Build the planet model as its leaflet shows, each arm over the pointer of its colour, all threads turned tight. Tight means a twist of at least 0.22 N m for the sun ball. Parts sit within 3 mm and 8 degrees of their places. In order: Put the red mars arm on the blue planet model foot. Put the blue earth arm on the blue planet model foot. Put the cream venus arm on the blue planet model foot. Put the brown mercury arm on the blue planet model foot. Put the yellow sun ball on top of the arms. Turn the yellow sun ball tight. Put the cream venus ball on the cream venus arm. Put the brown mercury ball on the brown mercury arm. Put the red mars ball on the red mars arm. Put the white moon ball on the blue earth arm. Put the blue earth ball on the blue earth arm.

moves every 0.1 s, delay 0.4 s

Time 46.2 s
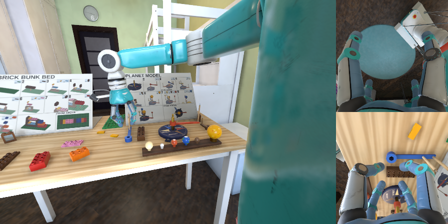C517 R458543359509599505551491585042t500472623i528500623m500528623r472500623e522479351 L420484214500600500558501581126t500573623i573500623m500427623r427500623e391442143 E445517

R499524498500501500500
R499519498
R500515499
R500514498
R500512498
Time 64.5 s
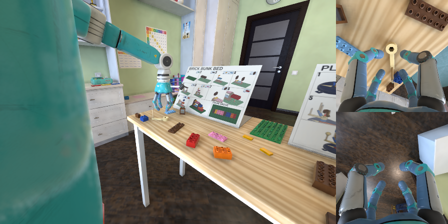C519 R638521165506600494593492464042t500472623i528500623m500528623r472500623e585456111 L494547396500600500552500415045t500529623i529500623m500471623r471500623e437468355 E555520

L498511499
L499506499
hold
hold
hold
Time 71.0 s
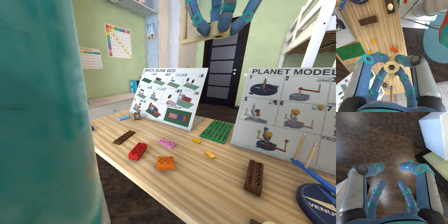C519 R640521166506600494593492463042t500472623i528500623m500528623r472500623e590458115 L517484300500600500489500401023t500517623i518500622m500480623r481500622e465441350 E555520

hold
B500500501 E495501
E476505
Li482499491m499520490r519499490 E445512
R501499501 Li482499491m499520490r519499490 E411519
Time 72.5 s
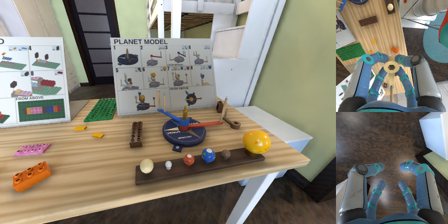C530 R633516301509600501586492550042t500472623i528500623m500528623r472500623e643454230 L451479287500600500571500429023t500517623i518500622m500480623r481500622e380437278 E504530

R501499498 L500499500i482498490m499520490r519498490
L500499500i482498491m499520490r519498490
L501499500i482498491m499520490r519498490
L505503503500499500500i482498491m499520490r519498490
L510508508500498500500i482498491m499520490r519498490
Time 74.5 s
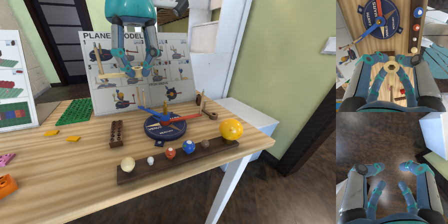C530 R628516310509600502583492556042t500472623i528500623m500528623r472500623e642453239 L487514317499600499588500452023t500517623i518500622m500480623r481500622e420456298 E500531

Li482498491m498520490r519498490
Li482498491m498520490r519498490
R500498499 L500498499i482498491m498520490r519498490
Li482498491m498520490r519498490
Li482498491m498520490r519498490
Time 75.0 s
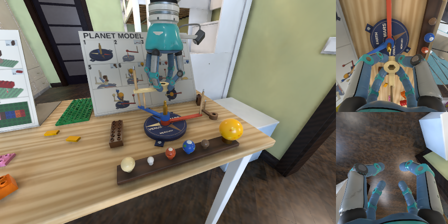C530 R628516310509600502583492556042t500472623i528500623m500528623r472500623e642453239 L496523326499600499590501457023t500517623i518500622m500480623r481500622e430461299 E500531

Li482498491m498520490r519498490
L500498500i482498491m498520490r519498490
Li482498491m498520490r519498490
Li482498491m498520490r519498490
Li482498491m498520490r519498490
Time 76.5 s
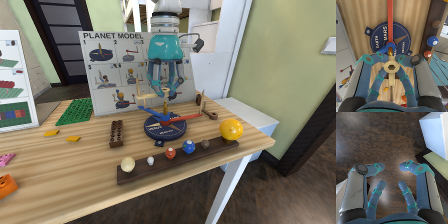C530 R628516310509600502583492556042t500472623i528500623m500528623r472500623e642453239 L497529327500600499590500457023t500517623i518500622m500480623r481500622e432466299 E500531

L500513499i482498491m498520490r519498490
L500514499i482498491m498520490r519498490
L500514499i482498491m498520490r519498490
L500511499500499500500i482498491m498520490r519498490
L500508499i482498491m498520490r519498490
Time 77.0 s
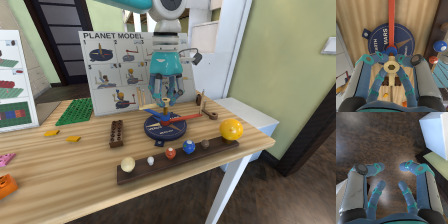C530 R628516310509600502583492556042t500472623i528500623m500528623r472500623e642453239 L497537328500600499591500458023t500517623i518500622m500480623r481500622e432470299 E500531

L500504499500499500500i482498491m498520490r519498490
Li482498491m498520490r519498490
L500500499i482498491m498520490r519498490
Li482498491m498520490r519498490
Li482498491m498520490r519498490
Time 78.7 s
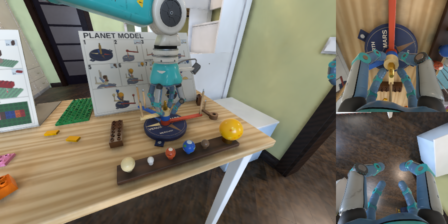C530 R601521319503600501572497569042t500472623i528500623m500528623r472500623e636462259 L497538327500600499591500459041t500526623i526500623m500472623r474500623e432469299 E500531

R450506517500491503500 L468466472
R451507516500490503500 L467468470
R451507516500490503500 L467468470
R451507516500491502500 L467468471
R452509515500491502500 L467467471500499500500
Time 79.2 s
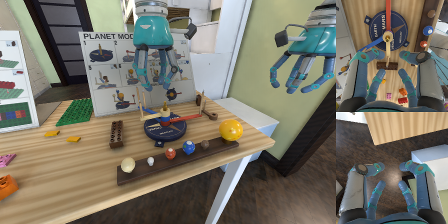C530 R574526328499600500558501581042t500472623i528500623m500528623r472500623e622470277 L487517319500600500591500459042t500527623i527500623m500472623r472500623e416456297 E500531

R456513514499490503500 L467468471
R466515510500491503500e471509514 L467468471499500500500
R481516505501494502500 L467467471e467480473
R493512501501497501500 L468468471
R499506499 L469468471500500500500
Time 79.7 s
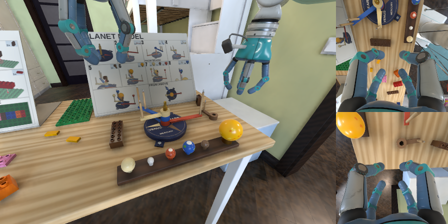C530 R547531337494600498543504590042t500472623i528500623m500528623r472500623e602476291 L469500304500600501592500460042t500527623i527500623m500472623r472500623e396446288 E500531

L472473475
R500498499500500500500 L480481483
L489488490
hold
hold
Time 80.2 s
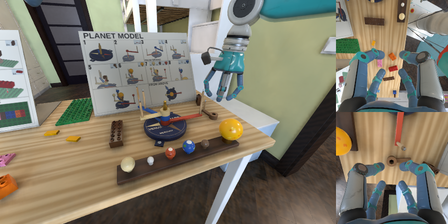C530 R540537340492600497535505593042t500472623i528500623m500528623r472500623e597478292 L451483288501600501591500460042t500527623i527500623m500472623r472500623e379437273 E500531

hold
L500499499
hold
R501498499
R503497499
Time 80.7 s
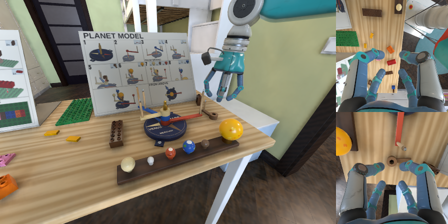C530 R539537340492600497535505593042t500472623i528500623m500528623r472500623e597478292 L447479285500600500591500459042t500527623i527500623m500472623r472500623e377436270 E500531

hold
hold
hold
R498504498500499500500
R496510498500498500500
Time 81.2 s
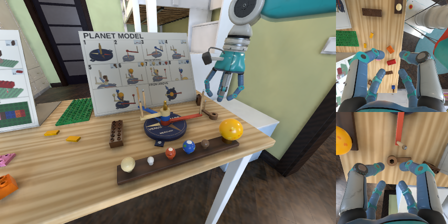C530 R540537340492600497535505593042t500472623i528500623m500528623r472500623e598478292 L447479285500600500591500459042t500527623i527500623m500472623r472500623e377436270 E500531

R495518498500498500500
R496523498500498500500
R498524498
R499520499
R499516499
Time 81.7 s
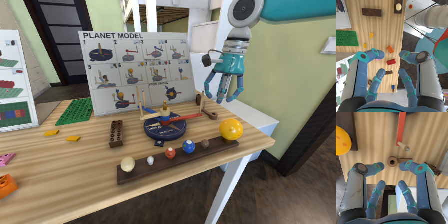C530 R539540339492600497533505594042t500472623i528500623m500528623r472500623e597481292 L447479285500600500591500459042t500527623i527500623m500472623r472500623e377436270 E500531

R500513499
R501510499
R500509499
hold
R500500500
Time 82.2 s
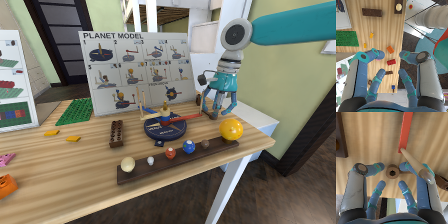C530 R538552339492600497532506595042t500472623i528500623m500528623r472500623e595487292 L447479285500600500591500459042t500527623i527500623m500472623r472500623e377436270 E500531

hold
hold
Rt500504500i496500500m500495500r504500500
Rt500505500i495500500r505500500
Rt500505500m500494500r505500500
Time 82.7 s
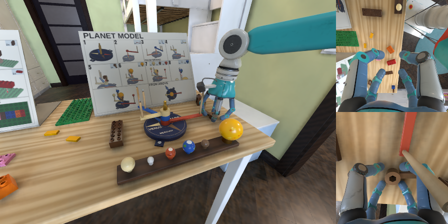C530 R538555339492600497532506594042t500472623i528500623m500528623r473500623e594488292 L447479285500600500591500459042t500527623i527500623m500472623r472500623e377436270 E500531

Rt500505500i495500500m500494500r505500500
Rt500505500i495500500m500494500r505500500
Rt500505500i495500500m500494500r505500500
R500499499t500501500i495500500m500499500r505500500
Rt500503499i496500499m500495498r504500499
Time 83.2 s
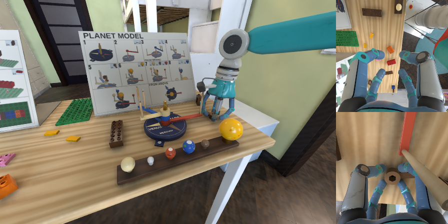C530 R538555339492600497532506594032t500477623i523500623m500523623r477500623e594488292 L447479285500600500591500459042t500527623i527500623m500472623r472500623e377436270 E500531

Rt500508496i489500495m500487494r511500495
Rt500513493i482500490m500480489r518500490
R500498499t500514493i481500489m500479489r520500489
R500492499
R500485499r519500490
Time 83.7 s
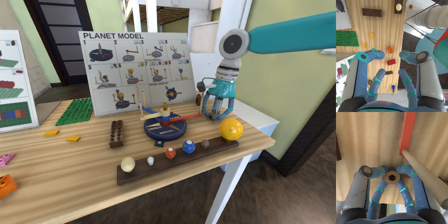C530 R538555339492600497532506594025t500480624i520500624m500519624r481500624e594488292 L447479285500600500591500459042t500527623i527500623m500472623r472500623e377436270 E500531

R500475499i482500491
R500465499e505480502
R500455500e504475503
R499450499500499500500e503474503
R494452499500493500500
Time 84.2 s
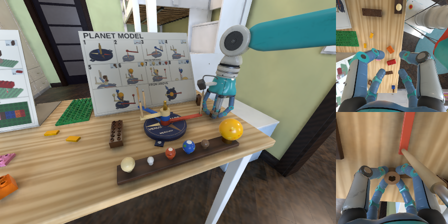C530 R538551339492600497532506595023t500482623i518500622m500518623r482500623e596486292 L447479285500600500591500459042t500527623i527500623m500472623r472500623e377436270 E500531

R489460500501485500500
R485473501502473499500
R483485500503462499500
R480491500503456499500
R479493501503456498500
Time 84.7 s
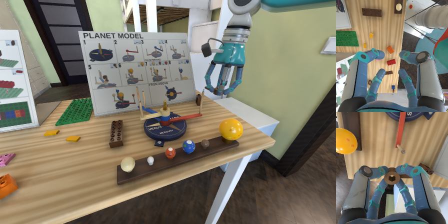C530 R537528339492600497525505597023t500482623i518500622m500518623r482500623e595473294 L447479285500600500591500459042t500527623i527500623m500472623r472500623e377436270 E500531

R477493500503456498500
R478494499503456499500e481494504
R478494497504456499500e482493504
R478494496504456499500e482495504
R479494494502456498500e482497503
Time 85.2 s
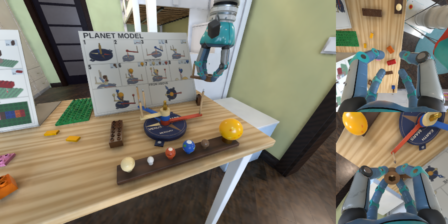C530 R526521340496600498454500589023t500482623i518500622m500518623r482500623e585470297 L447479285500600500591500459042t500527623i527500623m500472623r472500623e377436270 E500531

R480494493501456498500e483496502 L500498499
R479494492501455498500
R480495491501455497500
R480495489501456497500
R480495487501456497500
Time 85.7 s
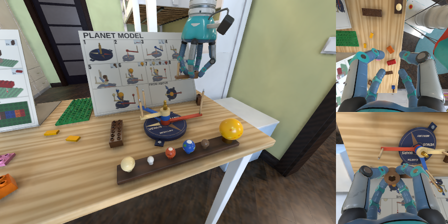C530 R515519338499600500403499526023t500482623i518500622m500518623r482500623e575467299 L447479285500600500591500459042t500527623i527500623m500472623r472500623e377436269 E500531

R481495486500455497500
R482495487500455497500
R483498488501456497500e489494499
R485501490501456497500
R490506492499457497500
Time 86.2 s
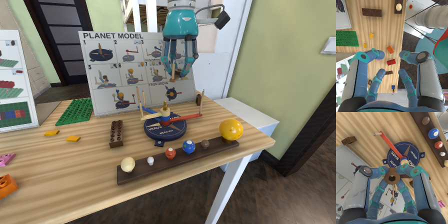C530 R504517333503600502416504446023t500482623i518500622m500518623r482500623e566466299 L447479285500600500591500459042t500527623i527500623m500472623r472500623e377436270 E500531

R494510495499460496500
R497510498500469497500
R499507499500480498500
R501503499500491499500
R501500499500497500500
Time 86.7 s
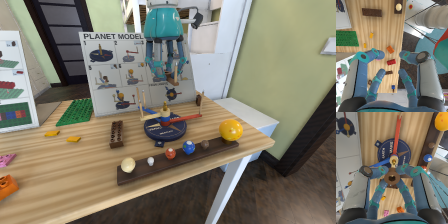C530 R497519328505600505483506402023t500482623i518500622m500518623r482500623e561466299 L447480285500600500591500459042t500527623i527500623m500472623r472500623e377436270 E500531

hold
hold
R500506499499500500500
R500514498498499501500
R499520497498498501500
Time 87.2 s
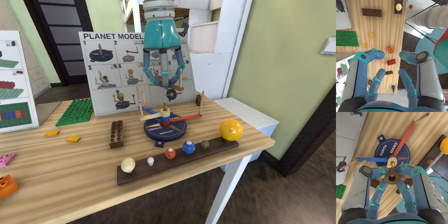C530 R496522327506600506509506401023t500482623i518500622m500518623r482500623e561467299 L447480285500600500591500459042t500527623i527500623m500472623r472500623e377436270 E500531

R500520497499498501500
R500517498
R500514499
R499512499
R500512499
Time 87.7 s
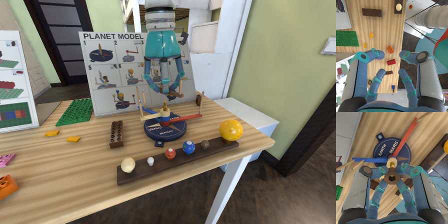C530 R496529327505600504511503401023t500482623i518500622m500518623r482500623e561472299 L447480285500600500591500459042t500527623i527500623m500472623r472500623e377436270 E500531

R501512499500499500500
R500511499
R500508499500497500500
R500505499500496500500
R500502499
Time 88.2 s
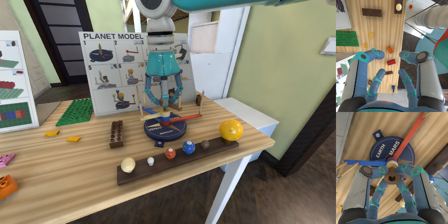C530 R496537327504600504512503401023t500482623i518500622m500518623r482500623e561477298 L447480285500600500591500459042t500527623i527500623m500472623r472500623e377436270 E500531

hold
hold
Rt500507497i491500496m500490496r510500495
Rt500499500i499500500m500499500r501500500
Rt500498500i501500500m500501500r499500500
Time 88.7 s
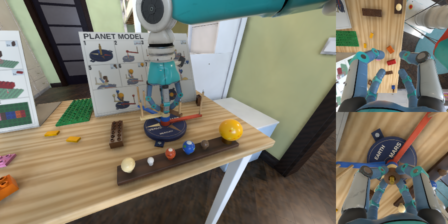C530 R496540327504600504516503401023t500482623i519500622m500518623r482500623e561479298 L447480285500600500591500459042t500527623i527500623m500472623r472500623e377436270 E500531

Rt500497500i502500500m500503500r497500500
Rt500497500i503500500m500504500r496500500
Rt500493500i508500500m500509500r491500500
Rt500485500i516500500m500516500r484500500
Rt500481500i519500500m500519500r481500500
Ri515500500
hold
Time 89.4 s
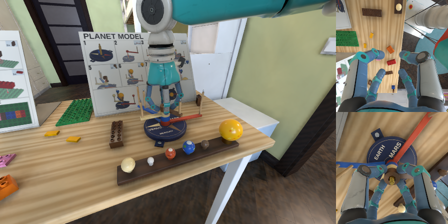C530 R496541327504600504516503401031t500477623i522500623m500522623r478500623e561479298 L447480285500600500591500459042t500527623i527500623m500472623r472500623e377436270 E500531

hold
hold
hold
hold
R500495499
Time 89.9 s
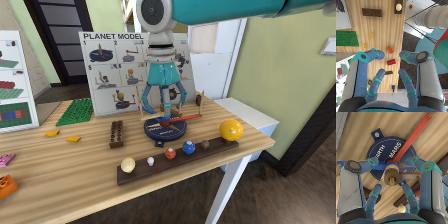C530 R496541327504600504516503401071t500458623i542500623m500542623r458500623e561479298 L447480285500600500591500459042t500527623i527500623m500472623r472500623e377436270 E500531

R500489499
R501479499e502486502
R502468499
R513464498
R531469496499501501500
R545478492499502501500
R550485487498503501500
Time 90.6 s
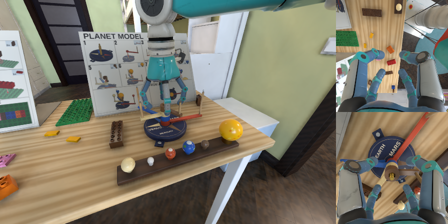C530 R496534327504600504516503401071t500457623i542500623m500542623r458500623e562473299 L447480285500600500591500459042t500527623i527500623m500472623r472500623e377436270 E500531

R548489480498503502500
R547491474e552494487
R544494470499502501500e548495484
R542499470498503501500e545498481
R531505477498502501500
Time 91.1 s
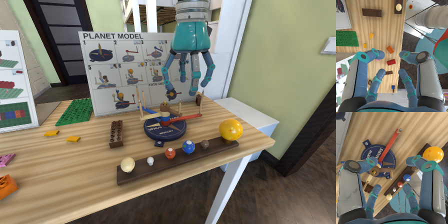C530 R516522322502600502513502401071t500457623i542500623m500542623r458500623e586468297 L447480285500600500591500459042t500527623i527500623m500472623r472500623e377436269 E500531

R516512488
R505513495499501500500
hold
hold
hold
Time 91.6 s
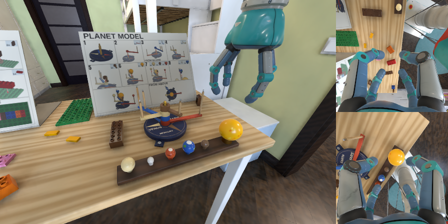C530 R536522309500600501509501400071t500457623i542500623m500542623r458500623e606468289 L447480285500600500591500459042t500527623i527500623m500472623r472500623e377436270 E500531

hold
R500499500
R499499500
R499499500
hold
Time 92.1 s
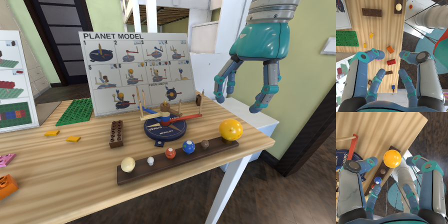C530 R537525308500600500508500400071t500457623i542500623m500542623r458500623e607469288 L447480285500600500591500459042t500527623i527500623m500472623r472500623e377436270 E500531

hold
R501505499
R501513499
R501520498
R501524499
R501521499
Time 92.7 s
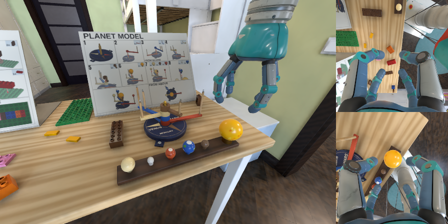C530 R537526309500600500508500400071t500457623i542500623m500542623r458500623e607470289 L447480285500600500591500459042t500527623i527500623m500472623r472500623e377436270 E500531

R501515498
R500512499
R500512499
R500513499
R500513499
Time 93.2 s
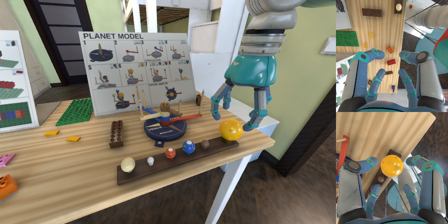C530 R537537308500600500508500400071t500457623i542500623m500542623r458500623e607476288 L447480285500600500591500459042t500527623i527500623m500472623r472500623e377436270 E500531

R500511500
R500509499
R500505499
hold
hold
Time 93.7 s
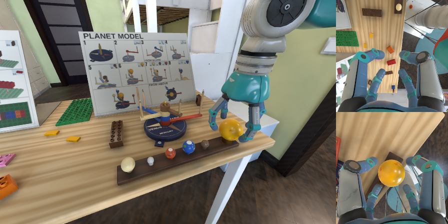C530 R537545308500600500508500400071t500457623i542500623m500542623r458500623e606480288 L447480285500600500591500459042t500527623i527500623m500472623r472500623e377436270 E500531

hold
Rt500505500i495500500m500495500r505500500
hold
Rt500505500i495500500m500495500r505500500
Rt500505500i495500500m500495500r505500500
Rt500505500i495500500m500495500r505500500
Rt500505500i495500500m500494500r505500500
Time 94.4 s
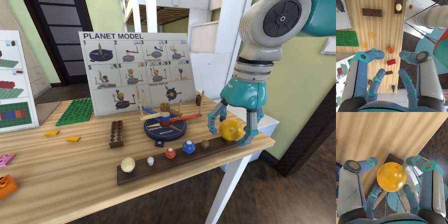C530 R537546308500600500508500400067t500460623i540500623m500540623r460500623e606481288 L447480285500600500591500459042t500527623i527500623m500472623r472500623e377436270 E500531

Rt500505500i495500500m500494500r505500500
Rt500505500i495500500m500494500r505500500
Rt500502500i495500500m500494500r505500500
Ri499500500m500498499r502500500
Rt500507498i492500498m500490497r509500497
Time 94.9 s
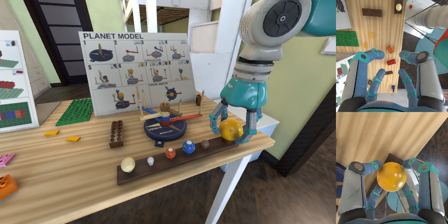C530 R537546308500600500508500400052t500467623i533500623m500533623r467500623e606481288 L447480285500600500591500459042t500527623i527500623m500472623r472500623e377436270 E500531

Rt500512496i484500494m500483493r517500494
Rt500515494i479500492m500478491r521500492
hold
R500496499t500514495i481500493
R500491499
R500483500
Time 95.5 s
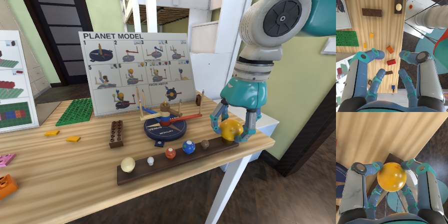C530 R537546308500600500508500400046t500470623i530500623m500530623r470500623e606481288 L447480285500600500591500459042t500527623i527500623m500472623r472500623e377436270 E500531

R500476500
R497466501500499500500
R493456504500498500500
R483456511500494500500
R470465520500487500500
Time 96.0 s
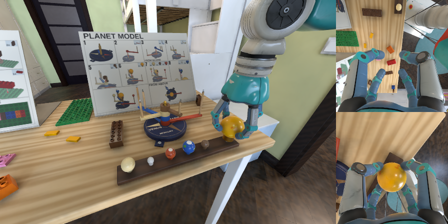C530 R537541308500600500508500400046t500470623i530500623m500529623r470500623e606478288 L447480285500600500591500459042t500527623i527500623m500472623r472500623e377436270 E500531

R461475526500482500500
R457478528500481500500
R455478524500481500500
R452477518501481500500e449487510
R452481512501481500500e450486506
